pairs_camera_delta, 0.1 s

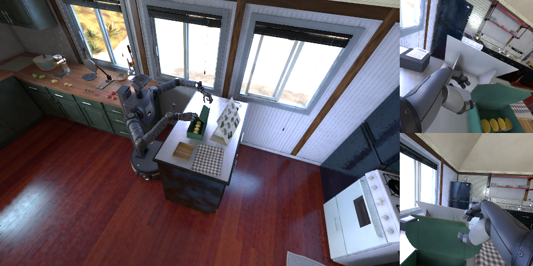R -45 -142 1558, 64 12 76, 77 -14 -63, 36, tips 15 21 124, 23 72 125, 7 73 125, -10 40 66, -22 39 59. L 78 -317 1832, -7 96 -25, -100 -8 0, 36, tips 15 -21 124, 24 -72 125, 6 -72 125, -10 -40 66, -22 -39 60. Base. Camera 1327, 4 -68 -73

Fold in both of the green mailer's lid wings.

R: position x=-17 y=+28 z=-21 rotation rx=+7.4 ry=-5.3 rz=+3.4 grip=+1 thumb thumb_x=+0 thumb_y=+0 thumb_z=+0 index index_x=+0 index_y=+1 index_z=+0 middle middle_x=+0 middle_y=+0 middle_z=+0 ring ring_x=+0 ring_y=+0 ring_z=+0 little little_x=+0 little_y=+0 little_z=+0 | L: position x=+0 y=+0 z=+0 thumb thumb_x=+0 thumb_y=+0 thumb_z=+1 index index_x=+0 index_y=+0 index_z=+0 middle middle_x=+0 middle_y=+0 middle_z=+0 ring ring_x=+0 ring_y=+0 ring_z=+0 little little_x=+0 little_y=+1 little_z=+0
